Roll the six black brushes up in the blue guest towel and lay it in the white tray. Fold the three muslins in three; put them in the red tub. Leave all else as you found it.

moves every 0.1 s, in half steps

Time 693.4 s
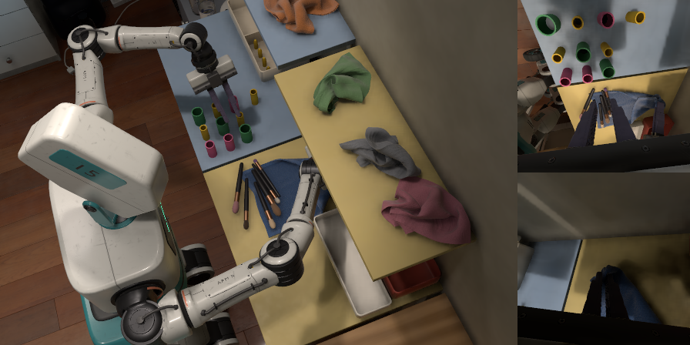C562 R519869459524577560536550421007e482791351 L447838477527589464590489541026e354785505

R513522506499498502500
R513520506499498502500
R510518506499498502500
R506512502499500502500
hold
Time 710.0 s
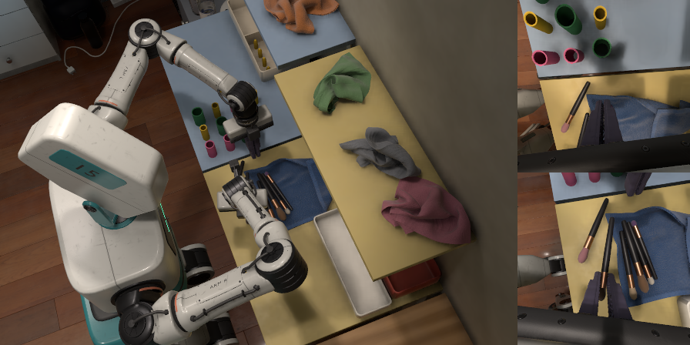C562 R456867416499597524600500504013e484765340 L462859457504600492591500542003e397779502

R527494505501484498500e504498485
R536494507501482496500 L500500500500500500505
R545494509501480496500 L495498496500506500500
R548494512501480496500 L490492494498510499507
R551496514501480496500 L484492491497514500500
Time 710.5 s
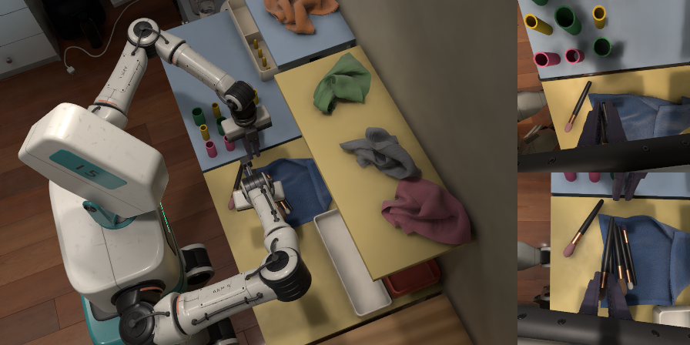C562 R468866418498597525598496522013e485767336 L460858456504600491593500537010e396779502

R551498514501480496500 L481492489497516500505
R547500516500482497500 L483494486497518500500
R546500520501486498500 L482494484496520499504
R547506522501488498500e502522510 L479496482496520499500
R546510523500488500500e500522516 L478498479497522500503
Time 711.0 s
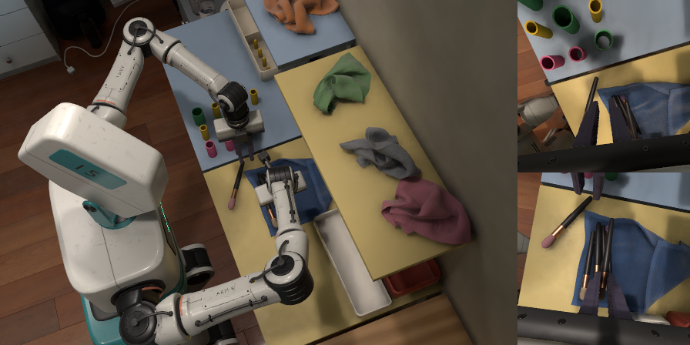C562 R481866423496597525593495536013e487773336 L455857452503599488598500520022e393779504

R542514522500490500500 L480500478497524500500
R537516521500492500500 L481500476497526500504
R530518515500494500500 L479504472496528499500
R519520511500496500500 L480510465496530499500
R510522506499498502500 L483518462497530500500e517498496
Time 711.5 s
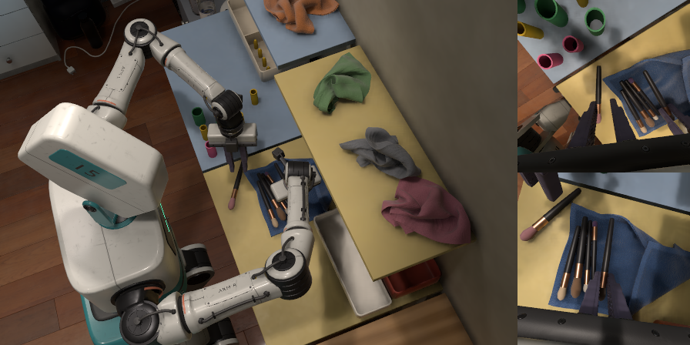C562 R488871428493597524591496542013e486781341 L449858444500599485600499493026e393780503

R506522502497500503500 L484522463497530500504
R503526500499500504500 L489526470497524500500
R500524500499500504510 L492530475497516500500
R500516500499500502506 L497534485499508502500
R500504500500500500500 L500536494
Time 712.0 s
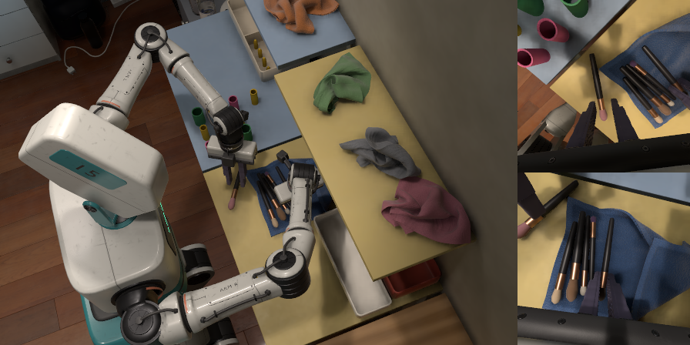C562 R489876428490597522591500542016e486786343 L447867437496599483597500477030e399782502

L500540497
L501544498
L500542500
L500536500
L500522500
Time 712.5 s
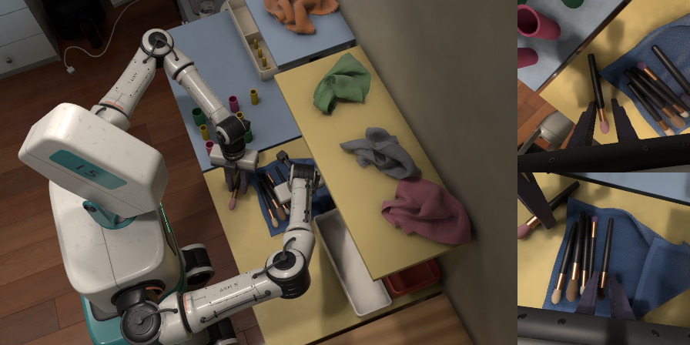C562 R489876428490597522591500542019e486786343 L447877437496599483597500477030e401787501

hold
hold
hold
hold
hold
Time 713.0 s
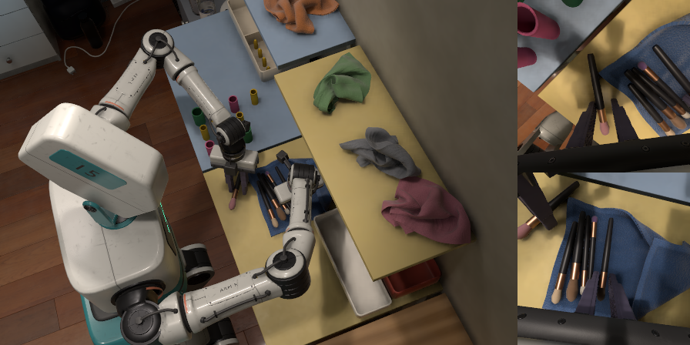C562 R489876428490597522591500542019e486786343 L447878437496599483597500477030e402788501

hold
hold
R500498500
R500490500500500497500
R500480500502500494500e501476496
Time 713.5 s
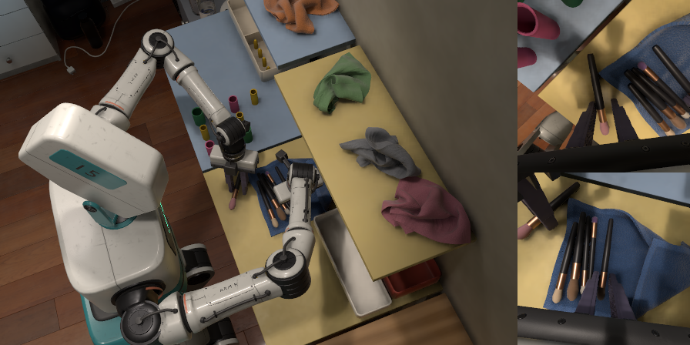C562 R489875428491597522591498542019e486785343 L447877437496599483597500477030e402788501

R500474497502500494500e501468493
R498474496502500494500e502474488
R496476492e503480484
R495480485501500498497e504482480 L500500500500502500490
R495482472500500500496e506482471
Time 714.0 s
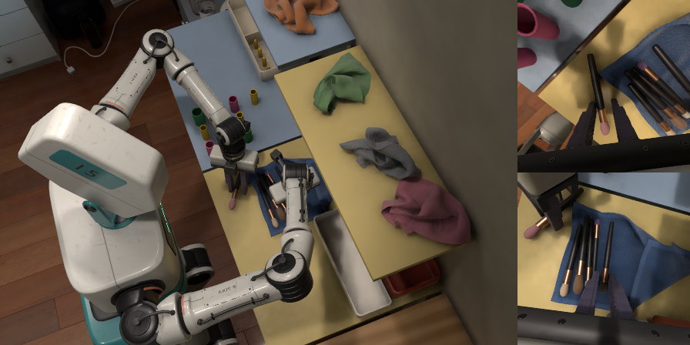C562 R488869425495597524591494542019e487778339 L447878437496599483597500477030e402788501

R493484462e507482464 L502500501500500500470
R492486457e507480458
R489492451499500502497
R485496453
R481500455499500502497
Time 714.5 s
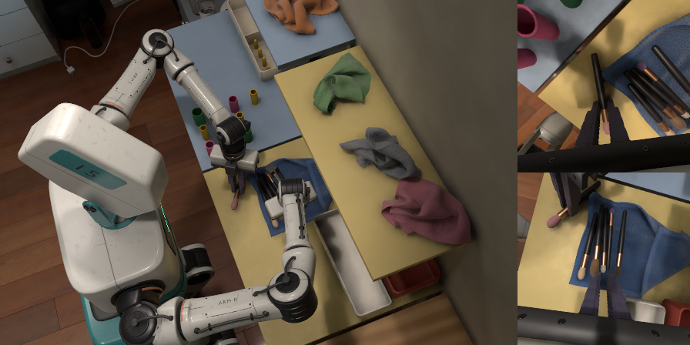C562 R485866413495597524591495542009e489774328 L447877437496599483597500477015e401788501

R475504455499500504500
R471508454498500506497
R472510458496500507500e501496474
R478512468496500505505 L500498500
R484514481497500503500 L500488500
